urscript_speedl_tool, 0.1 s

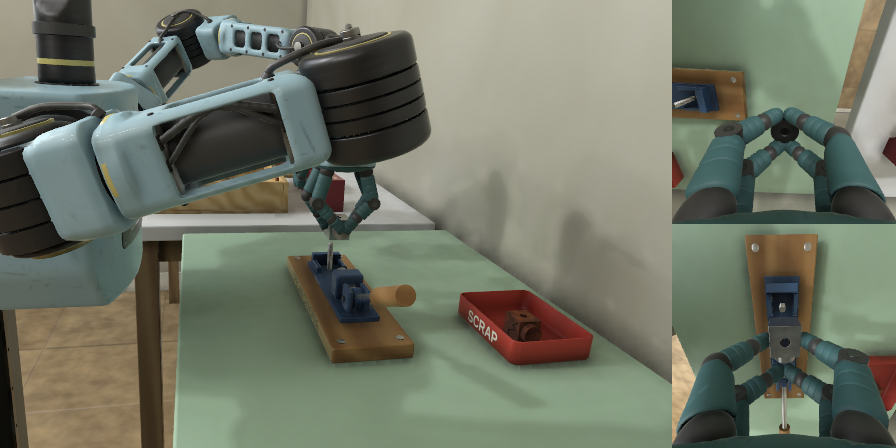R 19 214 764, 1 100 0, 97 -1 24, 23, tips 19 -19 130, 19 21 131, -19 5 126, -19 -5 125. L -35 194 969, 0 100 0, -28 0 96, 0, tips 20 7 130, 19 -8 131, -19 -3 130, -19 5 130. Base. Camera 1186, 2 27 96, 100 -6 0

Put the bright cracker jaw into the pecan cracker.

speedl(in_tool([0.068, -0.008, 0.011, -0.10, 0.04, 0.00]), a=5) # right
rq_move(236) # right
set_thumb([0.000, 0.000, 0.000]) # right
set_index([0.000, 0.000, 0.000]) # right
set_middle([0.000, 0.000, 0.000]) # right
set_ring([0.000, 0.000, 0.000]) # right
speedl(in_tool([0.000, 0.000, 0.000, 0.00, 0.00, 0.00]), a=5) # left
rq_move(255) # left
set_thumb([0.000, 0.000, 0.000]) # left
set_index([0.000, 0.000, 0.000]) # left
set_middle([0.000, 0.000, 0.000]) # left
set_ring([0.000, 0.000, 0.000]) # left
set_base([0.000, 0.000, 0.00])
